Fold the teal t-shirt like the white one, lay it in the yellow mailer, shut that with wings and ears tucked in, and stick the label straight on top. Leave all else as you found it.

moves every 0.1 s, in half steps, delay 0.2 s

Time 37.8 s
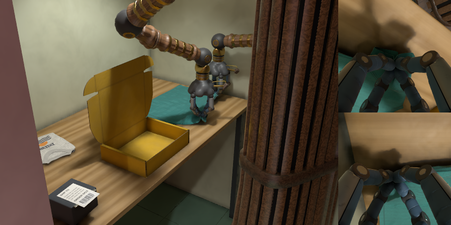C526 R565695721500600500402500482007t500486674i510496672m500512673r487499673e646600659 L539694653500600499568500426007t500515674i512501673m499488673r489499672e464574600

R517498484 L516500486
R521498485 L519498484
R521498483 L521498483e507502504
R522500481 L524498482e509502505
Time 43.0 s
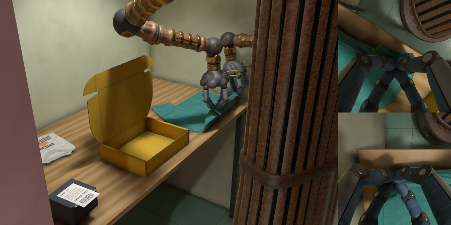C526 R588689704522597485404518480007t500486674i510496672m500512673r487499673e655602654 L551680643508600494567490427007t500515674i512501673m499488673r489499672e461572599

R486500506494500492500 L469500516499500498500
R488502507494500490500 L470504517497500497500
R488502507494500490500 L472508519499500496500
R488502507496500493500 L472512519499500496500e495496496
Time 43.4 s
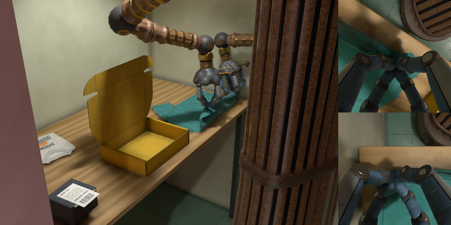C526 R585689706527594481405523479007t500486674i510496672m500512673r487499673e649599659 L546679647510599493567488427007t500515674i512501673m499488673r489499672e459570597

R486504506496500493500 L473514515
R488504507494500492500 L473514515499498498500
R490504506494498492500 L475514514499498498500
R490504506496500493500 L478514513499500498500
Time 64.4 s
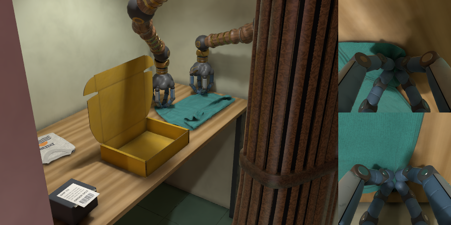C526 R545701738500600500482500598007t500486675i513501675m501513675r487499675e607589665 L491702695500600500408500540008t500514674i513499673m501487674r487500674e475564616

Ri474498481 Li477501484
hold
R502502494
hold
R503502497
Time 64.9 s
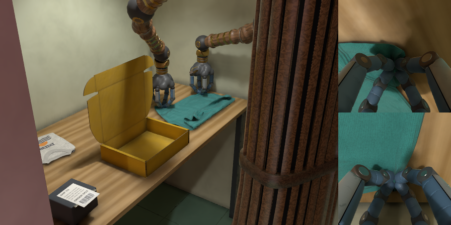C526 R544701738500600500482500598005t500487675i511502674m502512674r488499675e608589665 L491702695500600500408500540007t500514674i512499673m501487674r488500674e475564616

R503504497
L504504495
hold
R503502497
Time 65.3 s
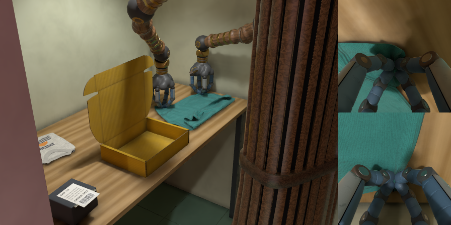C526 R544702738500600500482500598005t500487675i511502674m502512674r488499675e607589665 L491702695500600500408500540007t500514674i512499673m501487674r488500674e475564616

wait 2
R504500495501500502500 L504498495
R506496493503500505500 L506492493502500501500
R506492493505500505500 L506484493503500503500
R506486493505500505500 L507476491
R507484491504500507500 L509474490501500502500
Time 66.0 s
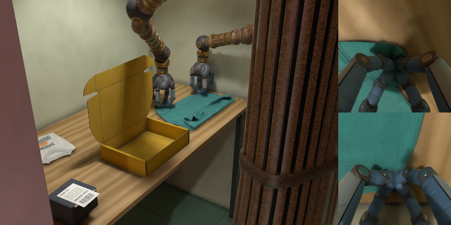C526 R545701738498600501482499598005t500487675i511502674m502512674r488499675e611591664 L491701694500600501408499540007t500514674i512499673m501487674r488500674e473563616

R508484492506500508500 L511476491503500503500
R509488490506500508500 L511478489503500505500
R508488492504500507500 L512478487
R508488492504500507500 L513478489501500502500e491498493
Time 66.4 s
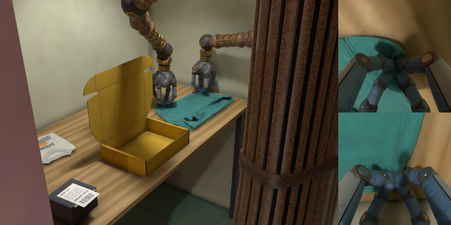C526 R546698737493600505482493598005t500487675i511502674m502512674r488499675e621599659 L493696693497600503408496540007t500514674i512499673m501487674r488500674e468556616

R508490492504500507500 L513482489501500502500e492506492
R508490494505500505500 L514486487501500502500e495504495
R506492493503500505500 L511488491e500498500
R504494495 L506492493e503500503
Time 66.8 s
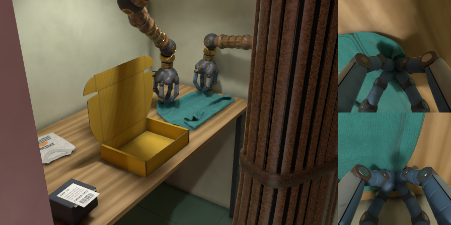C526 R547696736487599508482489598005t500487675i511502674m502512674r488499675e627603654 L496692691494600504408493540007t500514674i512499673m501487674r488500674e465555614

hold
R501498498502500501500
hold
hold
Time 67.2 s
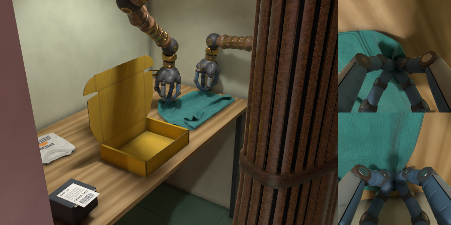C526 R548696735486599509482488598005t500487675i511502674m502512674r488499675e628604653 L497691690494600505408493540007t500514674i512499673m501487674r488500674e465554614

hold
hold
R503498497501500502500 L505492495501500502500
R504496495503500503500 L508488494503500505500
R506496493503500505500 L511486491503500505500
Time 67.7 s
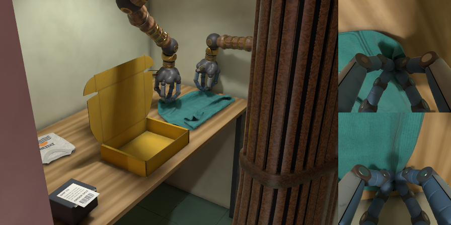C526 R548695735485598510483487598005t500487675i511502674m502512674r488499675e628605652 L497691690493600505409492540007t500514674i512499673m501487674r488500674e465553614

R506494493504500507500 L512484487503500505500
R508496494504500507500 L512484487505500505500
R506494493506498508500 L514484487505500505500
R507496491506500508500 L516484488503500505500
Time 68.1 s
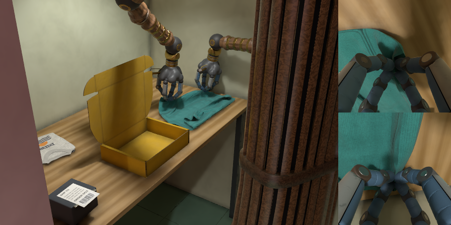C526 R549695735480597513483484597005t500487675i511502674m502512674r488499675e632608648 L499687688489599508409487539007t500514674i512499673m501487674r488500674e463550615

R507496491506500508500 L518484486503500505500e501504498
R508496492506500508500 L521486485504500507500e500512494
R508496494506500508500 L521486483504500507500e500512494
R508500492506500510500 L521486483504500507500
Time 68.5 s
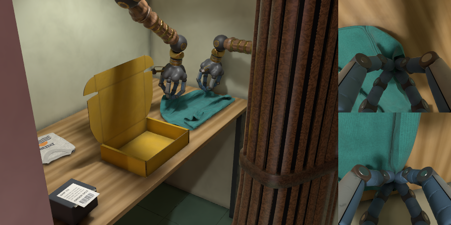C526 R550694734475595517484478596005t500487675i511502674m502512674r488499675e635611642 L503684686485598511410482539007t500514674i512499673m501487674r488500674e462550614

R508498492508500510500 L522488481504500507500
R511500491508500510500 L526490480504500507500
R509498490508500510500 L526490480506500508500
R509500490508500510500 L526492480506500508500
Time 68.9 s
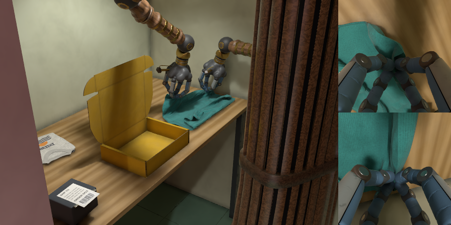C526 R552694732468592522486473595005t500487675i511502674m502512674r488499674e637615634 L507682682480597514411476538007t500514674i512499673m501487674r488500674e462549614

R511500491508500510500 L526494480504500507500
R511500491508500510500 L526498480504500507500
R508498492508500510500 L526502480504500507500
R509500490508500510500 L526508480504500507500
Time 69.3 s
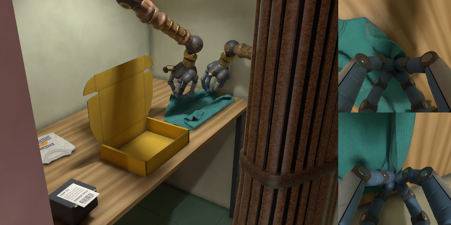C526 R554694731460588526488466593005t500487675i511502674m502512674r488499674e639618625 L513681678474595518412469537007t500514674i512499673m501487674r488500674e465550616

R508500492508500510500 L524514482506500508500e527514514
R508502492508502508500 L522516481506500508500
R508502492508502508500 L523516484506500508500
R508500492508500510500 L521518485504500507500
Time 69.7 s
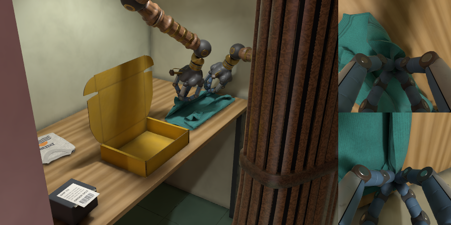C526 R555694730454583531491461592005t500487675i511502674m502512674r488499674e638621617 L518683675469593522414463536007t500514674i512499673m501487673r488500674e470553618

R508500492506500510500 L518518486504500507500
R508502494506500508500 L516518486504500507500
R508502494506500508500 L514518487505500505500
R508504494506500508500 L511516491505500505500
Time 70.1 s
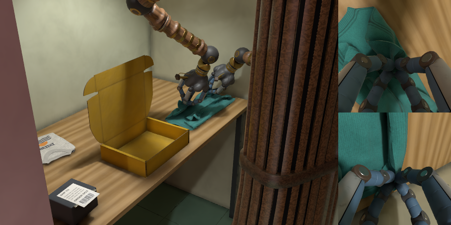C526 R557695729449579535494457590005t500487675i511502674m502512674r488499674e638622612 L522687673465590524416458535007t500514674i512499673m502487673r488500674e474557619

R506504493506500508500 L511516491505500505500
R506502493504500507500 L511518491505500505500
R504502493505500505500 L508516492505500505500
R504502495505500505500 L507514491503500505500
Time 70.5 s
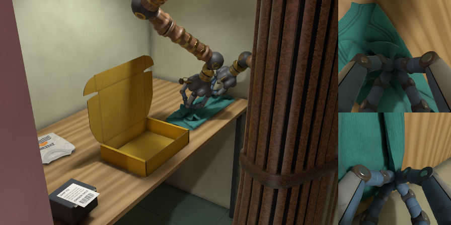C526 R558696728444574538497452588005t500487675i511502674m502512674r488499674e637623606 L524691671461588527418453533007t500514674i512499673m502487673r488500674e479562620

R504502495503500505500 L506512493
L504508495501500502500
R501498498502500501500
hold
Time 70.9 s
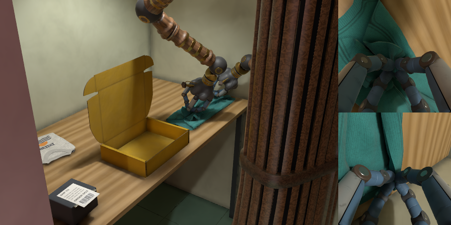C526 R559696727442571540498450587005t500487675i511502674m502512674r488499674e636623604 L526694670458586529419450532007t500514674i512499673m502487673r488500674e483565620

hold
hold
hold
R499498498
hold
R499498498 L499500498
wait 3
